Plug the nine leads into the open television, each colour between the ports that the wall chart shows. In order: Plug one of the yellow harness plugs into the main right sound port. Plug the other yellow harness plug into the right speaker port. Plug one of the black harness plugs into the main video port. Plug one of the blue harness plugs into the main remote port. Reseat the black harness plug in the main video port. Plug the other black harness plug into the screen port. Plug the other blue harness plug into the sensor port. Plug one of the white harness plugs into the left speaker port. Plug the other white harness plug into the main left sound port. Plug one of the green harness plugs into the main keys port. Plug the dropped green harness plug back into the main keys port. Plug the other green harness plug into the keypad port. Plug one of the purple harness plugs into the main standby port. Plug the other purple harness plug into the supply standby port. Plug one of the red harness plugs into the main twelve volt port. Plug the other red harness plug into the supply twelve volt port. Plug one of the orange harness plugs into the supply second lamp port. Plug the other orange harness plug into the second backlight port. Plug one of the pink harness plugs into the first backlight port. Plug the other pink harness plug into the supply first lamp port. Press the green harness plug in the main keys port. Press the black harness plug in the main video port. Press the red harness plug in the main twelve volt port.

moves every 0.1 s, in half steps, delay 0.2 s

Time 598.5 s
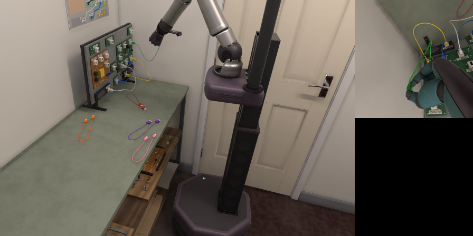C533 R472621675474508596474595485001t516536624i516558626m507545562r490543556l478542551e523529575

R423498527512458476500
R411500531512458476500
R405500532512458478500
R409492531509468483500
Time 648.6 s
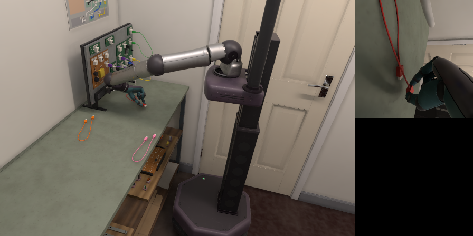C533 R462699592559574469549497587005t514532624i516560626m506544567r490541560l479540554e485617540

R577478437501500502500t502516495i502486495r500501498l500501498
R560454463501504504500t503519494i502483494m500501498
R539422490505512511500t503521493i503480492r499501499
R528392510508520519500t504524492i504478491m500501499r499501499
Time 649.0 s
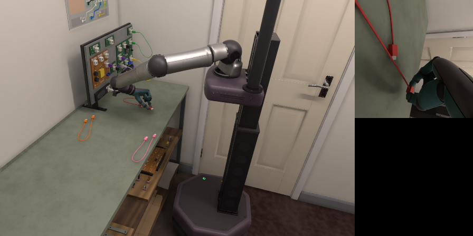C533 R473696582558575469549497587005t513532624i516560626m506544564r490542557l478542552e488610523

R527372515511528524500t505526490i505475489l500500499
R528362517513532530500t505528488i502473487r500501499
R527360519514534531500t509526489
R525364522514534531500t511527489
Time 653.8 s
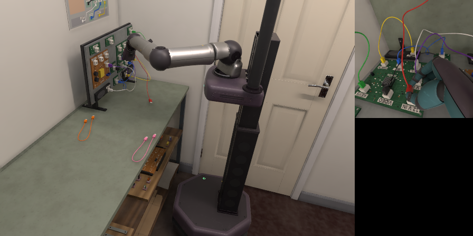C533 R431637644454506588506600496005t516533625i515560626m507545562r490543556l478542551e489600519

Rt500514496i502486495
hold
hold
R499500502507502496500
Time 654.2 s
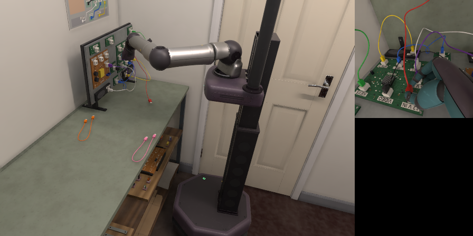C533 R430637644453506588506600496005t516532625i516560626m507545562r490543556l478542551e489600519

R494502502512502492500
R490502503512502492500
R490502503
R493498504
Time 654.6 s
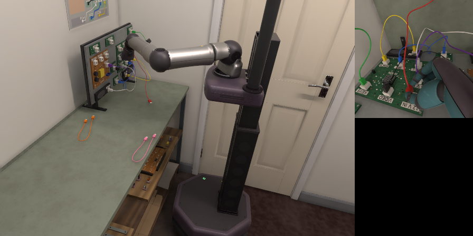C533 R429637644454503589509600501005t516532625i516560626m507545562r490543556l478542551e489604519

R495498504
R493498504501500498500
R493498504
R491500505503500495500t500516495i502486495
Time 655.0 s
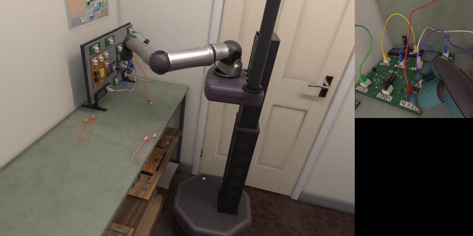C533 R428637644455502589510599502005t516532625i516560626m507545562r490543556l478542551e489605520

R489498505503500495500t500518494i503483494m500500501
R487498506502500493500t499521492i503480492
R485498506t499523492i504477491
Rt499524490i505474489
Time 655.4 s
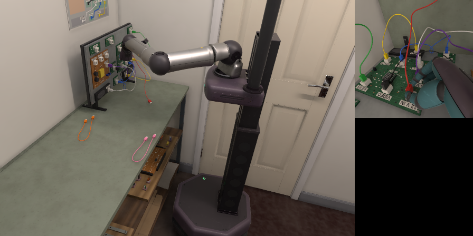C533 R427637644455503589513599503004t517533624i516560626m507545563r490543556l478542551e489607521

Rt499526489i506471487
hold
Rt497525490
hold
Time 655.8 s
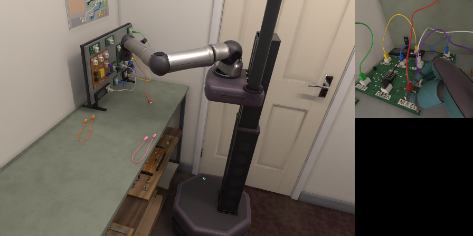C533 R427637644456503590514599503003t518535624i515561626m507545563r490543556l478542551e488608522

hold
R492496507498494492500
R492494509496490487500
R490492509496490487500
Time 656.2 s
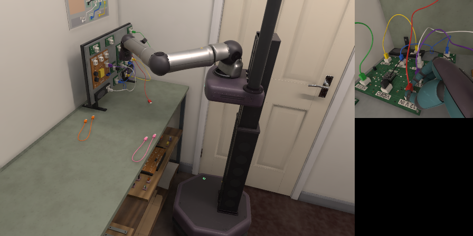C533 R427637644455504589515599503003t518534624i515561626m507545563r490543556l478542551e488607522

Rt496525490
R488496508
R489498505
R489498503
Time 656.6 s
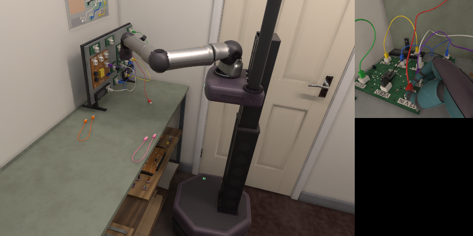C533 R426636645452508588521598502004t517534624i515561626m507545563r490543556l478542551e487605523

Rt496525489i506470486
hold
R489500505
R489500505502498499500
hold
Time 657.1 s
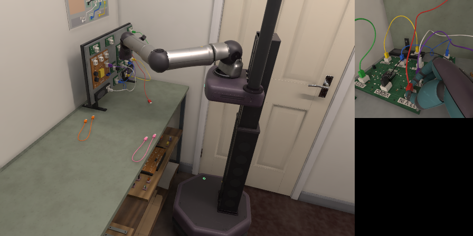C533 R426636645452508588521598502003t516534624i515561626m507545563r490543556l478542551e487605524

Rt495525490
hold
R493498504
R501500502
R502500501
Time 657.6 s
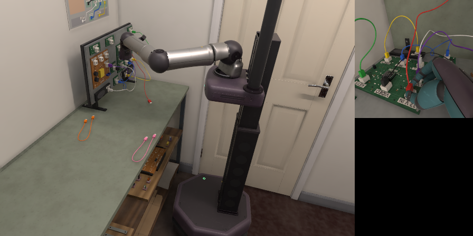C533 R426636645452508588521598503004t516534624i515561626m507545563r490543556l478542551e487605523

R502500501
R501498502t497513496i503484495
R499498502t501500500i500501500
Rt501498500i500502500
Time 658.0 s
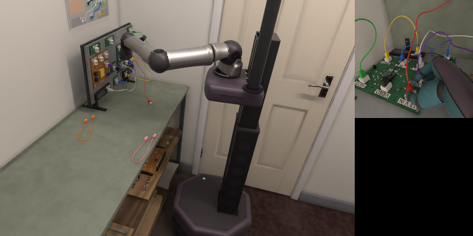C533 R426636645452508587521598503004t515533624i515560626m507545563r490543556l478542551e488605523

Rt500496500i499504500
Rt499492499i499508499m500500502r500499502l500499501
R502498501t498492500m500501504r500500504l501497503
R505498496t499496500i500504499m500499504r500499504l501498505
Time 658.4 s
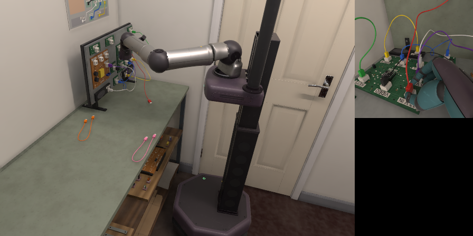C533 R425636645452508587521598503011t516529624i515565626m507545563r490543556l478541551e488605523

R510498491m500499507r500498506
R517498480i500499500r500498505
R529496464m500501504r500499504l500501503
R538494451m500500502
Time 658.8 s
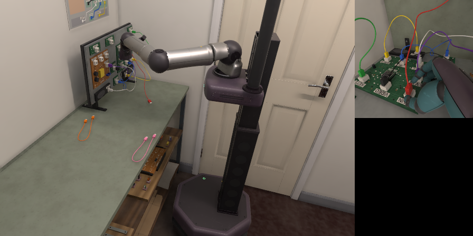C533 R426636644452508587521598503017t515525624i515569625m507544570r490540563l479539556e488605521

R545492441i500499500m500500502r500500502l500500502
R541494448l500500502
R528496467m499500502
Rl501500501
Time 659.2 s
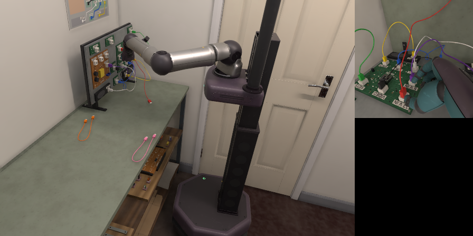C533 R432635635451507587521598503016t515525624i515569625m507544573r490540566l478540558e493604512

Rl501499501
hold
hold
R520502490497498497500t500499500i500501500
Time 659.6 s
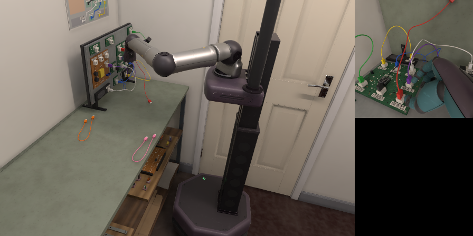C533 R434635633452508587521598503016t515525624i515569625m506544574r490540566l479539560e494603510

R538504480496492493500
R551500474494482485500
R555492475491472478500
R553488480490468472500i500499500
R549490481487464470500e509432495
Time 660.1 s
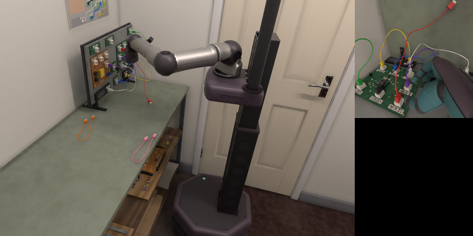C533 R439636630447512584526597502018t515524624i515570625m506544574r490540566l479539560e496597506

R544494485487464470500e507436502
R540496486487464470500
R538500489487464470500
R537502491487464470500
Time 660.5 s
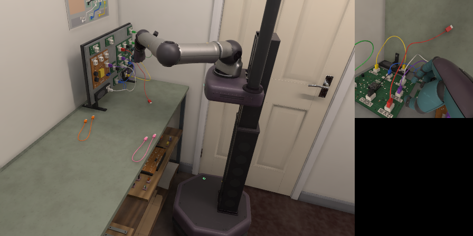C533 R446635626435527571541591503017t515524624i515569625m506544574r490540566l479539560e498586505

R537508491487462470500
R533510492487462470500
R533514492487462470500
R531516493487464470500
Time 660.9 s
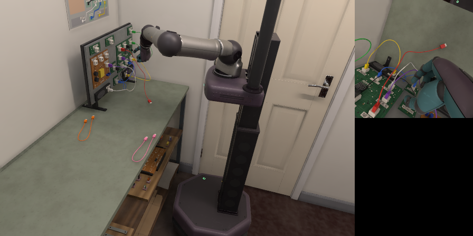C533 R451636624428543554554584506017t515524624i515569625m506544574r490540566l479539560e498578509

R531522493489464470500
R529526493489464470500
R527530494489464470500
R525532494487464470500
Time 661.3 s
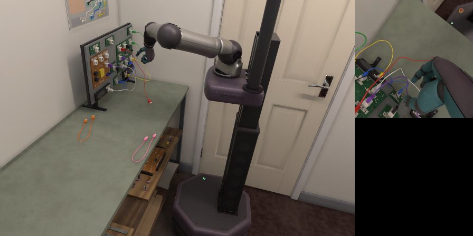C533 R456640621427558536565574513017t515524624i515569625m506544574r490540566l479539560e497573513

R525536494487464470500e483502532
R525542494487464470500
R524546495487464470500
R524550495487464470500
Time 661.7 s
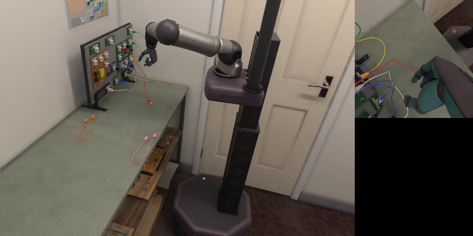C533 R460646619432572517573564523017t515524624i515569625m506544574r490540566l479539560e494573518

R524554495487462470500
R522556496487462470500
R522562496487462470500
R520566496489464470500
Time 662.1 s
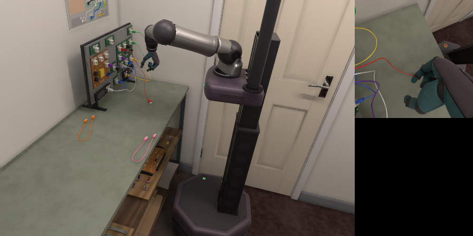C533 R463655617444583498577553534017t515524624i515569625m506544574r490540566l479539560e491575523

R520570496489464470500
R519576494489464470500
R519580494487464470500e480556525
R519586494487464470500
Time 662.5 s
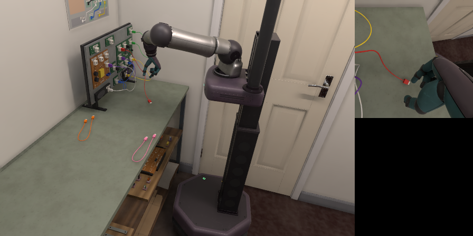C533 R467666616460590483577543547017t515524624i515569625m506544574r490540566l479539560e488580528

R519592494487464470500
R517594493490464472500
R517592493491470476500
R515582494493478483500
